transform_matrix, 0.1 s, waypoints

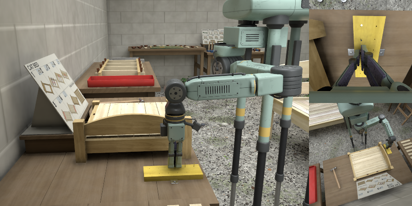R 512 362 36, 0 0 -100, 0 100 0, 2. Base. Camera 645 1261 489, -7 -96 -26, -100 8 -1
matrix: -1.000 -0.004 -0.004 0.512 -0.004 1.000 0.003 0.362 0.004 0.003 -1.000 0.036; gripper: 0.002
base: 0.000 0.000 0.000

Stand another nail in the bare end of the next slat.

matrix: -1.000 -0.004 -0.003 0.512 -0.004 1.000 0.003 0.362 0.003 0.003 -1.000 0.046; gripper: 0.000
